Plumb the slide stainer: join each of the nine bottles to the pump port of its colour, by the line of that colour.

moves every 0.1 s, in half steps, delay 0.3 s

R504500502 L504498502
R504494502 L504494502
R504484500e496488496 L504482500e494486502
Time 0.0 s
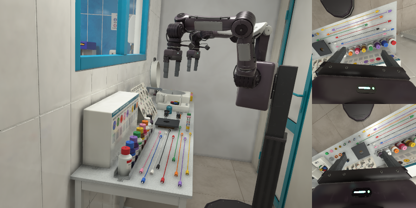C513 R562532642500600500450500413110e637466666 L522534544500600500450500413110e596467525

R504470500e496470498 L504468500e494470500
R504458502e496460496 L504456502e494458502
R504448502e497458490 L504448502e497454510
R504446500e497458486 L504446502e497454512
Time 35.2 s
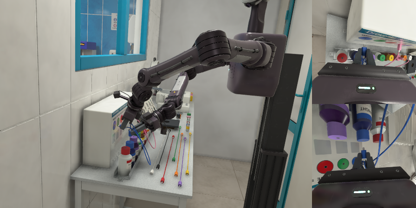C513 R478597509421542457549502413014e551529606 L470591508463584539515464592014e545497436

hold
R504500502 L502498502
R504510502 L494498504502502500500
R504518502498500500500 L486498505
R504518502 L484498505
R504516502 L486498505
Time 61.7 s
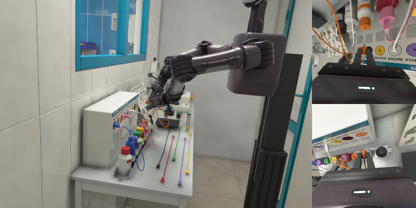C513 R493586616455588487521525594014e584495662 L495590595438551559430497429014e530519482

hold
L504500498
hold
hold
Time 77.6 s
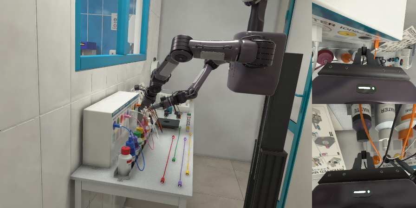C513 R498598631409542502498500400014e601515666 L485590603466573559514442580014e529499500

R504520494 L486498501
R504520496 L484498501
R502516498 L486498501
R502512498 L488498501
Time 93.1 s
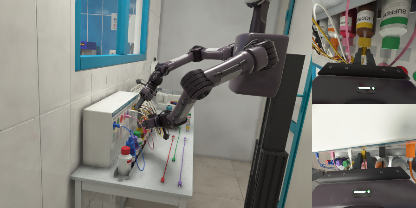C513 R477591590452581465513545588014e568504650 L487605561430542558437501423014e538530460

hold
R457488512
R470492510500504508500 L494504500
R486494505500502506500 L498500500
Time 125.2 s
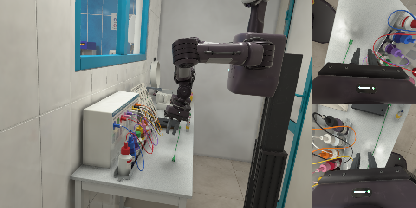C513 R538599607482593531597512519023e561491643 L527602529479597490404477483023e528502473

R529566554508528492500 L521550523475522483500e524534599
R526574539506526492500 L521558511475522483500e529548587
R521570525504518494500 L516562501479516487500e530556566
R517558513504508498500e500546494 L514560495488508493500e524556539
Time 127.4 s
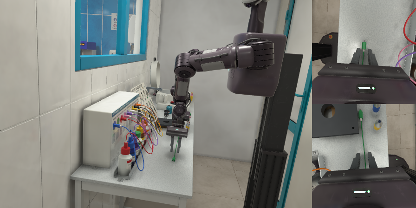C513 R550627631507591541599500484023e566510648 L535633537493591458401500516023e536518514

L502512492
L502506494
hold
hold
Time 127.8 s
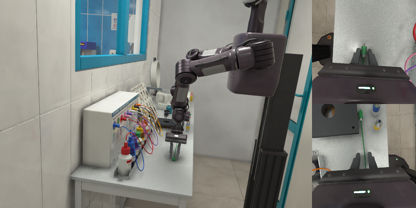C513 R550627631507591541599500484023e566510648 L535638534494590458401500515023e537523512

L502498498500500500477
hold
hold
hold
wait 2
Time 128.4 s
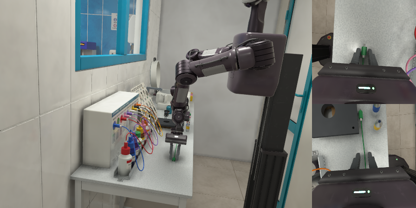C513 R550627631507591541599500484023e566510648 L535639534494590458401500515023e537524511

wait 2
L501486480
L502474460
L499476444
L498484436
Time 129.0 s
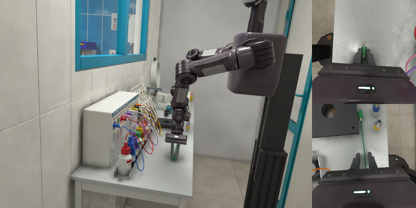C513 R550627631507591541599500484023e566510648 L535639534494590458401500515014e537524512

L496490434
L494494436
L494496436
L496498436e490480457
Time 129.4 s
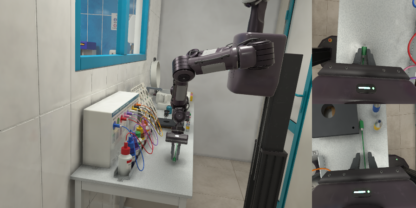C513 R550627631507591541599500484023e566510648 L534634521494591458401500515014e531518498

L497498440e492482458
L497496450e497498454
L498496468
L501500488
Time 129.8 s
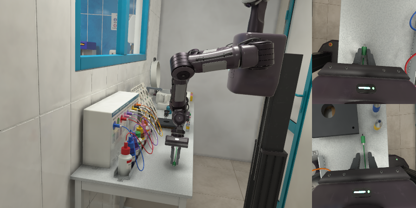C513 R550627631507591541599500484023e566510648 L533634509494591458401500515014e529515491

R502500498
hold
L502498500
hold
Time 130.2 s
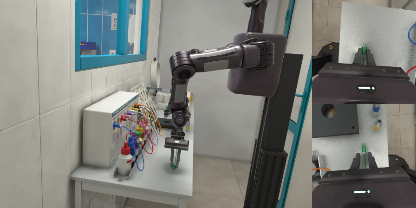C513 R550627630507591541599500484023e566510648 L532633502494591458401500515014e529515484

hold
R502510504e504512502
R505526512e512528505
R505536518500498500500e519536509
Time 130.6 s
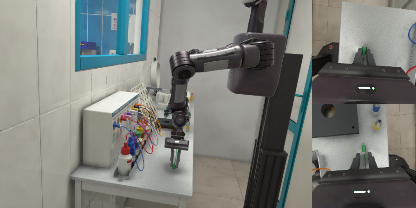C513 R550627630507591541599500484023e566510648 L532633502494590458401500515014e529515484

R505540520e521536509
R505536518e518534505
R503526512e514526503
R502516506e510518501
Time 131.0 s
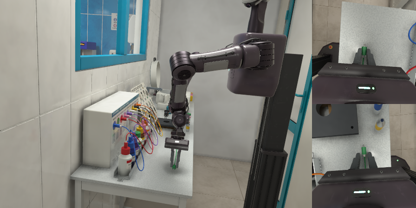C513 R551633633507591541599500485023e569515649 L532633502494591458401500515014e529515484

R502506502e506510502
Re504506502
hold
hold
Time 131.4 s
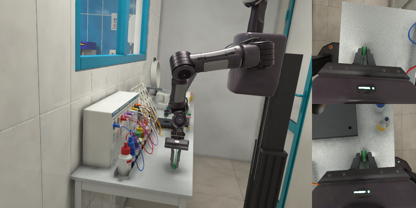C513 R551639636507591541599500485023e572520650 L532633502494590458401500515014e529515484

R502500498500500500477
hold
hold
hold
hold
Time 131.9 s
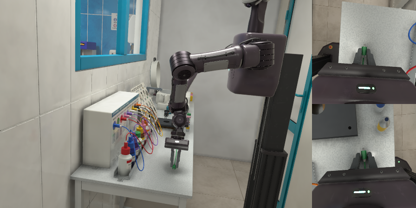C513 R551639636506591541599500485023e573521651 L532633502494590458401500515014e529515484

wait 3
R504474494 L496484502502506502500
R501446486498502502500 L490470507504514502500
R487430475491508511500 L484460509504520504500
R474426461481512515500 L482454509504524504500
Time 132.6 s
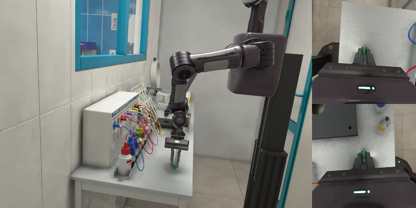C513 R551639636506591541599500485014e573521651 L532633502494590458401500515014e529515484

R465426454475514519500 L483448511504526504500
R463432452475516519500 L481448511506528504500
R463436450475518519500 L480450509506528504500
R461436446475518521500e525474519 L478450507506528506500
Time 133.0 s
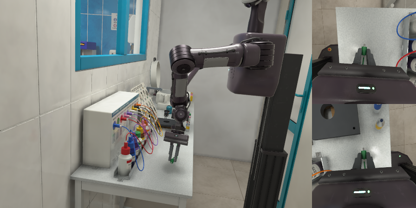C513 R548625631502594534598505480014e578514656 L529625504486591462404497529014e528508482

R463438446475516521500e523476515 L478450505506528506500e504468460
R463438446475516521500e523480513 L478450505506528504500e508472456
R463438444473516520500 L478450505506528504500e510464457
R463438444473516520500 L478450505506526504500e512472455
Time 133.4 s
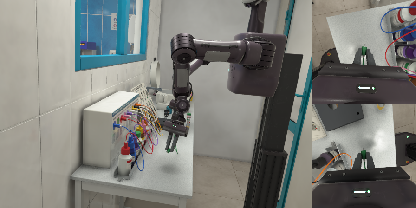C513 R540611620490598516593515465014e585508662 L524614507476592470413493548014e527498477

R461440444475516521500 L476450505506526506500e517480441
R461444442475516521500 L476450503506528506500e519478445
R456450438475516521500 L474450503504528504500e521474449
R454454436475516521500 L472452506506528504500e525484445
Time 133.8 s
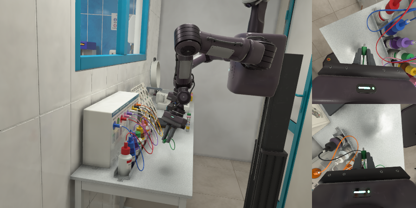C513 R530596607474596497583521449014e591503665 L518602509467593482427487567014e531490464

R452464435475516521500 L470456506506528504500e529494438
R450472431473516522500 L464458508506528506500e527492448
R448480431473516522500 L463462510506528506500e526492456
R446486431475516521500 L459466512506528504500
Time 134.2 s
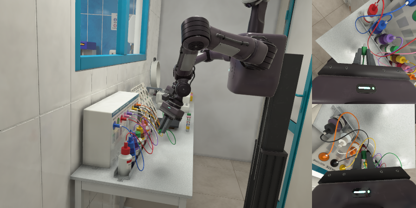C513 R521587595460590485574523437014e591503665 L513592510462592492441482579014e535486455

R446494431475516521500 L457474514506526504500
R446498431475516521500 L453480517506528504500
R444500431475516521500 L451488517506528504500
R446500431473516522500e460540464 L451494519506528506500
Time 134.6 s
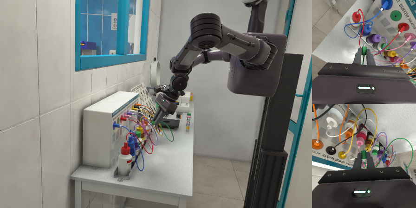C513 R509582580444579474562520424014e585507662 L504584512458591505460477589014e540484444

R446506433473516522500 L451500519506528506500
R448518439475516521500 L451504517506528506500
R459546456475516521500 L451510515506528506500e496528498
R470570474477516521500 L453516515506528506500
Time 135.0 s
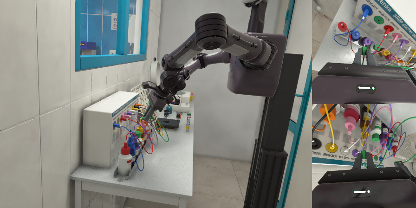C513 R497582565429563468549512414014e577516656 L493581516458589518480472594014e543485440

R481572475487510515500e477558443 L455522513506526504500
R486560467494504508500e475542443 L457526512504524504500
R489528455 L462526508504518504500
R493498452 L472522506502510502500
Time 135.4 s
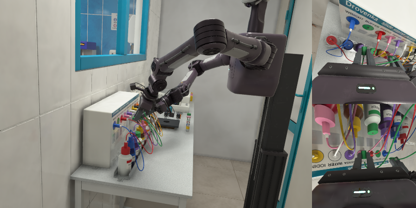C513 R486593554416544468536501407014e570531642 L480585520461586532503467594014e542491440

R498490470 L488512503
hold
R504498502
hold
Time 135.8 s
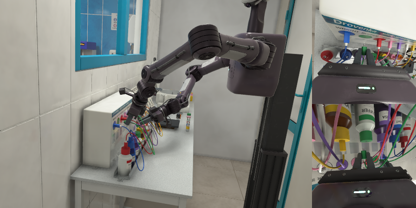C513 R483598545415541468535500406014e566535635 L472590521463585538514465592014e540493443

hold
hold
hold
R502498502 L502498500
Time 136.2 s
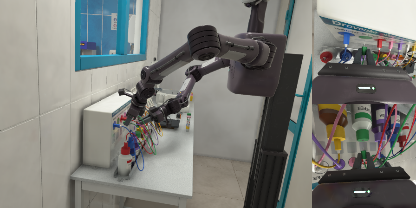C513 R484597544415542468535500406014e566536634 L472590522463585538515465592014e539494444

hold
hold
hold
hold
